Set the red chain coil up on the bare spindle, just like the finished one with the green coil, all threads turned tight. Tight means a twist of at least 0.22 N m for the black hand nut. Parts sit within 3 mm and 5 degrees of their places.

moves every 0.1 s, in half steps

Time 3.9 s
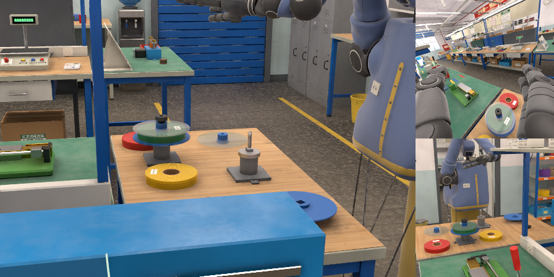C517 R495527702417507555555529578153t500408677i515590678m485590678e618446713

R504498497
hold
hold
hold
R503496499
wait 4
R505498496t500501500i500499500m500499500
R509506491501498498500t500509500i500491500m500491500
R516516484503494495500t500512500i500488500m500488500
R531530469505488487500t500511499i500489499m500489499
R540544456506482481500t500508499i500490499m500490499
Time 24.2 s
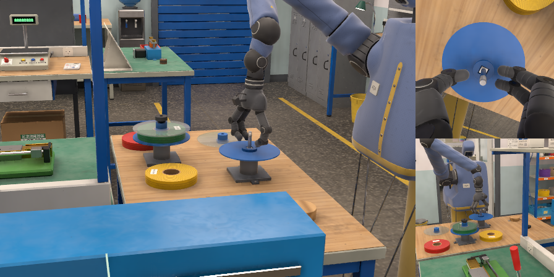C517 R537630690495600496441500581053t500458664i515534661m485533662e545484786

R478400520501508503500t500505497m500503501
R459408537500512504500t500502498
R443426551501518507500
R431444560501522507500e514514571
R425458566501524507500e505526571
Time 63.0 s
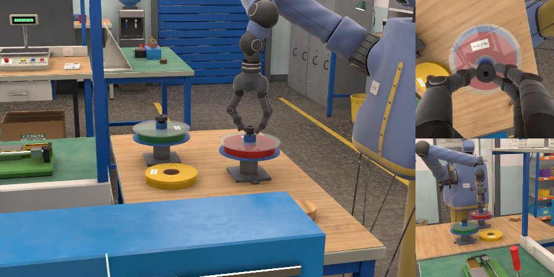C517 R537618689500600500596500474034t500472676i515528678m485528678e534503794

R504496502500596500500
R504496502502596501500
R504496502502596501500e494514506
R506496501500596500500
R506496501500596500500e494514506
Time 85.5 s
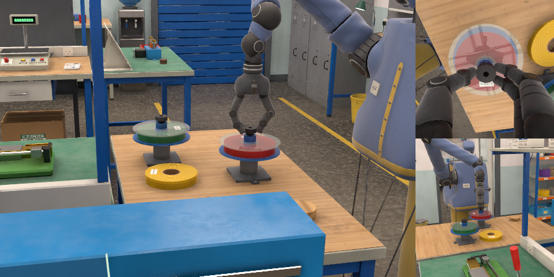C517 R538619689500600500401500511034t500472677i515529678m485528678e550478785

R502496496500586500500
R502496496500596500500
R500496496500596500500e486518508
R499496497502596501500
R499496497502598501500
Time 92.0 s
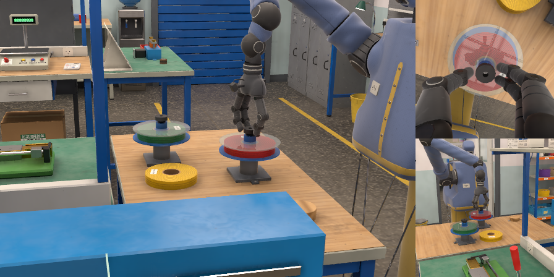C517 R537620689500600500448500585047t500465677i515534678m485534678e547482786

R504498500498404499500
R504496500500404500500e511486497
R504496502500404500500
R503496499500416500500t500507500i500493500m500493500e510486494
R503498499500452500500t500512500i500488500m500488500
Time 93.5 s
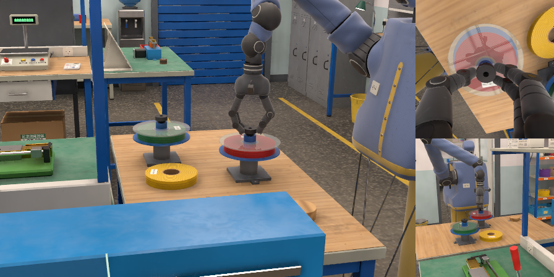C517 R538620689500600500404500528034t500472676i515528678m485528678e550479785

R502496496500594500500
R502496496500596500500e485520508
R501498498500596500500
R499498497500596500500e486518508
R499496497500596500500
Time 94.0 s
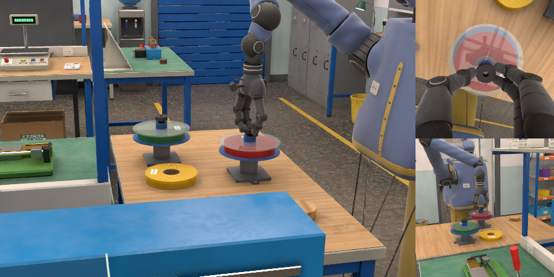C517 R538620689500600500461500592034t500472676i515528678m485528678e546484787

R499496497500598500500
R499498497500596500500e485520510
R500498500500596500500
R500496500500596500500e489518508
R500496500500596500500
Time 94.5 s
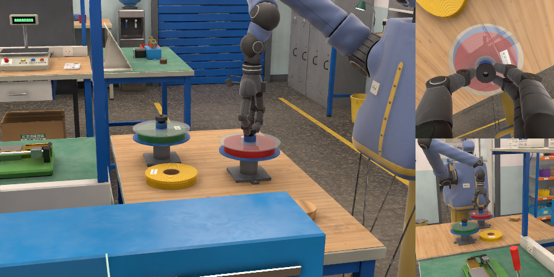C517 R537620689500600500540500592034t500472676i515528678m485528678e543488789

R500498500500596500500e488520509
R500498500500596500500
R500496500502596501500e489516508
R500496500502596501500
R502498501500596500500e491516509
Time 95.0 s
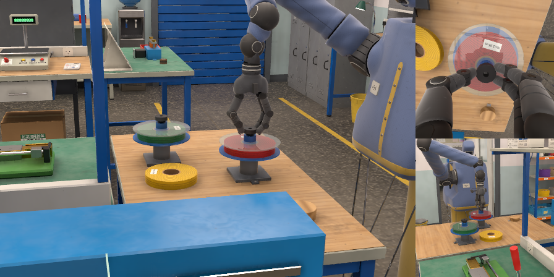C517 R537620689500600500599500517034t500472676i515528678m485528678e540493791

R502498501500596500500
R502496501500596500500
R502496501502596501500e491518509
R504498502502590501500
R504496500502574501500e494510506
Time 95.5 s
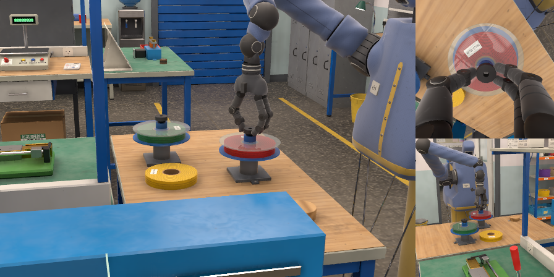C517 R537620690500600500576500435034t500472676i515528678m485529678e538497793

R503496499500560500500
R503498499500554500500
R503496499500554500500e497508505
R503496499502554501500
R503498499502556501500
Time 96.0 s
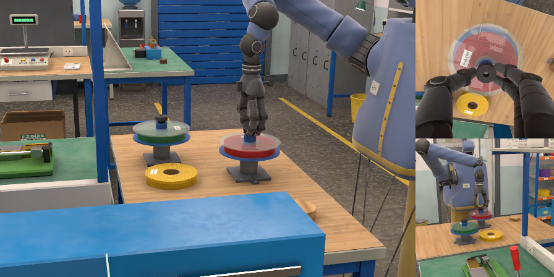C517 R537620690500600500534500406034t500472676i515528678m485529678e537499794

R503498499502556501500e494510503
R503498499500548500500
R501498498500530500500
R500498500500516500500
hold
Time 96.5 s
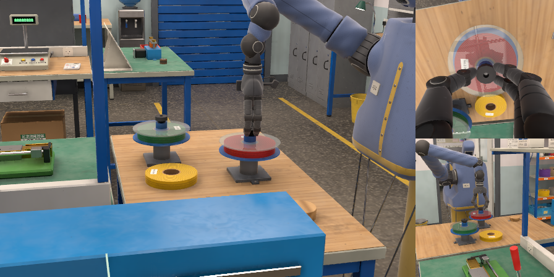C517 R538620690501600500502500400034t500472676i515527678m485530678e536501794

hold
R498498499502518501500
R498498499502532501500t500522492i500484494m500478493e500500500
R498498499502536501500i500484494m500477493
R497496501501534503500
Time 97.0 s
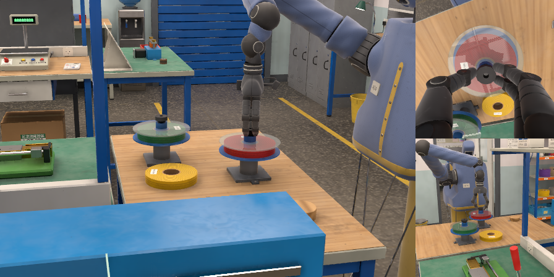C517 R538620690501600500485500401033t500472676i515525677m485530678e535501794

R496496500499526502500t500523491
R495496502500516500500i500485495m500479494
hold
hold
Rt500518494i500488496m500484496
Rt500506498i500496499m500494499
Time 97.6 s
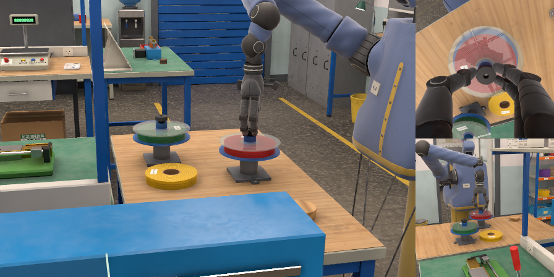C517 R539620690501600500474500404033t500473676i515525677m485530678e535502794

Rt500499500i500501500m500501500
R495498502t500498500i500501500m500502500
Rt500497500i500502500m500503500
Rt500496500i500502500m500504500
Rt500487500i500511500m500510500
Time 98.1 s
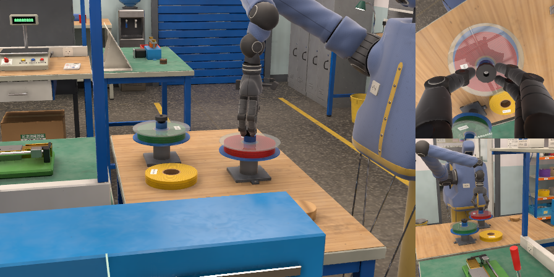C517 R537620690501600500472500404042t500468676i515531678m485534679e535502795

Rt500489500i500512499m500507499
Rt500493500
Ri500503500
R504494497
R504486497
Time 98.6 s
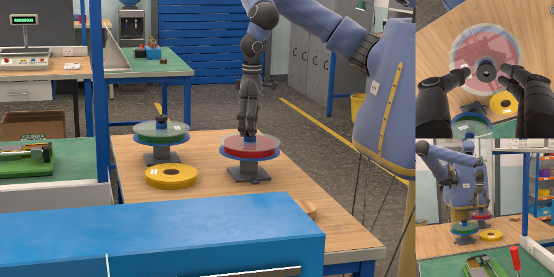C517 R537620690500600500472500404061t500458676i515542678m485541678e535501794

R503472499i500499500
R503448499499500502500
R503428499497500505500e531464523
R505416498491500516500e541456538
R505412498485500524500e545460552
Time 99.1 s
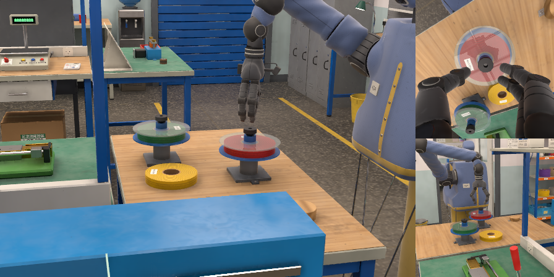C517 R537605690495600497472495404060t500458676i515541678m485541678e542493799

R506426501483500527500
R504444500484500525500
R503462499487500520500
R504470497489500517500
R504480497493500512500
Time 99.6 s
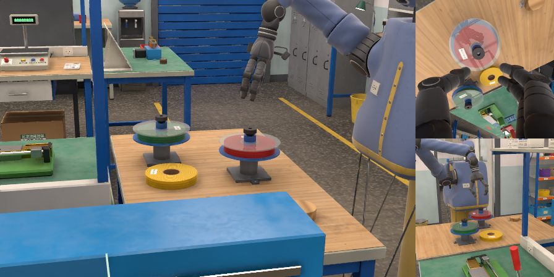C517 R538592690476596484475478406060t500458676i515541678m485541678e550488810

R503486499496500507500
R503492499
hold
hold
hold
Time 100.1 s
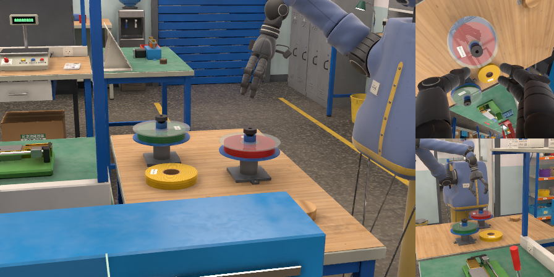C517 R538590690472594481476474406060t500458676i515541678m485541678e551488812

R504498497
hold
hold
hold
hold
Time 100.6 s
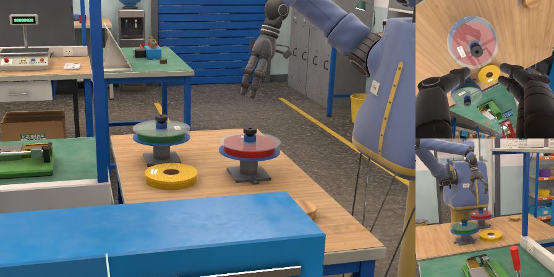C517 R538590690472594481476474406060t500458676i515541678m485541678e551488812

done
